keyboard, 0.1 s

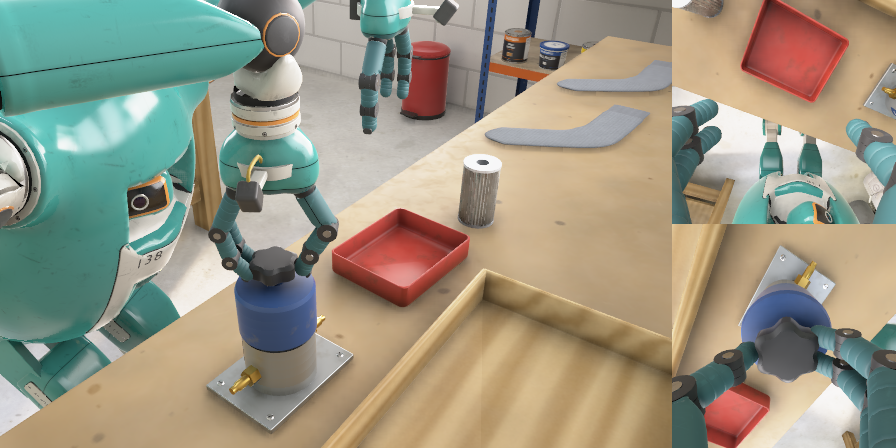R -65 368 511, -1 100 1, -100 -1 8, 37, tips 0 -28 145, 12 27 146, -12 27 146. L 55 293 746, 0 100 0, -33 0 -94, 100, tips 0 59 146, 12 -58 146, -12 -58 146. Base. Camera 1365, -1 54 84, 100 1 0

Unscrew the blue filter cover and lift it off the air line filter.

R> w1 q12 x15
